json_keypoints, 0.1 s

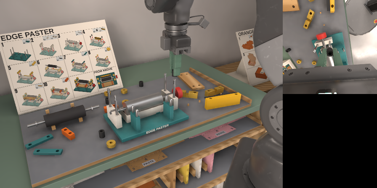R 406 -225 991, 0 0 -100, -73 69 0, 17. Base. Camera 122 483 1319, 44 -76 -48, -87 -49 -4
{"arm": {"points": [406.3, -225.2, 1111.0, 419.5, -237.6, 990.9, 393.0, -212.5, 991.0]}, "base": [0.0, 0.0, 0.000]}

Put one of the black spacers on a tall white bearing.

{"arm": {"points": [406.8, -225.7, 1101.4, 414.3, -232.6, 981.4, 399.6, -218.6, 981.4]}}
